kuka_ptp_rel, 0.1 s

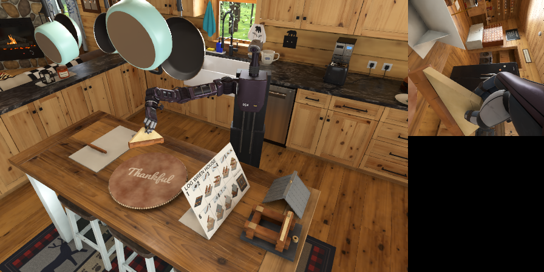R joints 80 58 -40 52 79 -65 -71, 614 -489 1312, 50 -40 -77, 72 69 11, 10, tips 13 28 104, 20 50 105, 5 50 105, -9 36 47, -18 35 43. Torso joints 825. Base. Camera 1624 18 2043, -80 -17 -58, -20 98 -1

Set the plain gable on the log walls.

PTP_REL {A1 0.21, A2 -0.33, A3 -0.07, A4 -0.61, A5 -0.09, A6 0.03, A7 -0.31}
GRIP(0.0)
SET_base({forward 0.3, left 1.5, turn_left 0.13})
